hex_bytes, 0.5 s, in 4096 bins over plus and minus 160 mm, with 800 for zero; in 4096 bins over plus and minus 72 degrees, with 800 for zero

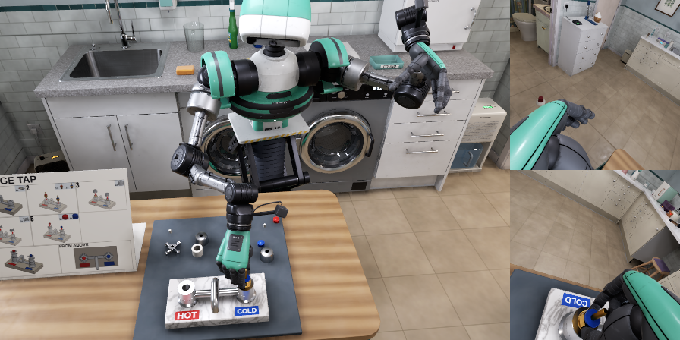R -33 814 572, 8 100 -2, -25 0 -97, 9, tips 15 28 124, 15 62 125, 6 44 69, -9 40 60, -21 40 55. L 386 442 830, -50 63 -60, -84 -19 50, 96, tips 15 12 123, 21 -106 124, 4 -106 125, -13 -107 122, -28 -104 102. Base. Camera 923, -1 63 78, 100 1 0

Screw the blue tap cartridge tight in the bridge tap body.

7F27EE80F78580ADACFFF8008008007FD7F17FD8018027DA80280D7E07F981B7D6800800800800800800000800800800800800800800800800800800800800800800800800800
